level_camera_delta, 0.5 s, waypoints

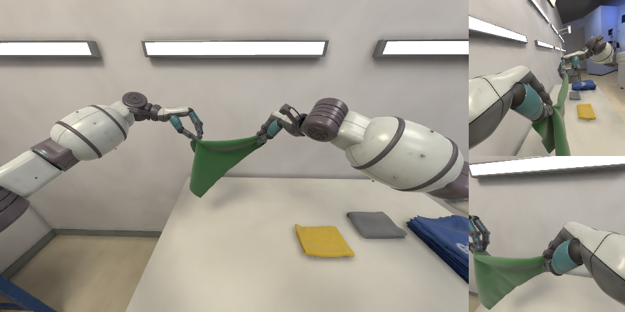R 100 245 561, -55 78 31, 12 -29 95, 0, tips 19 49 153, 31 62 155, 7 66 155. L -151 248 598, 58 79 -20, -78 47 -41, 0, tips 21 -45 153, 29 -64 155, 3 -60 154. Base. Head 0 30. Camera 1525, 0 50 87, 100 0 0

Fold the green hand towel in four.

R494451505511510467500t507538482i497476488m499487493 L504522496491494491500t505463484i500525489m504511494 B500500500 E500501
